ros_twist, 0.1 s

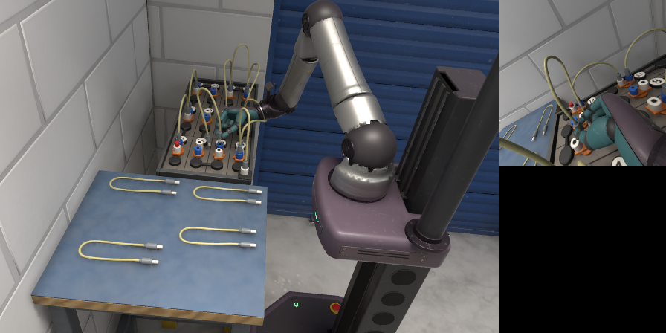R 411 -324 74, 46 78 -42, 87 -50 0, 2, tips 15 35 124, 16 58 125, 6 45 63, -10 43 56, -22 42 51. Base. Camera 332 763 792, -2 -79 -61, -100 -5 9

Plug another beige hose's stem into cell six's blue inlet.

twist: {linear: {x: 0.001, y: 0.011, z: 0.000}, angular: {x: 0.00, y: 0.00, z: 0.00}}
gripper: {position: 0.000}
thumb: {thumb_x: 0.000, thumb_y: 0.000, thumb_z: 0.000}
index: {index_x: 0.000, index_y: 0.000, index_z: 0.000}
middle: {middle_x: 0.000, middle_y: 0.000, middle_z: 0.000}
ring: {ring_x: 0.000, ring_y: 0.000, ring_z: 0.000}
little: {little_x: 0.000, little_y: 0.000, little_z: 0.000}
cmd_vel: {linear: {x: 0.000, y: 0.000}, angular: {z: 0.00}}
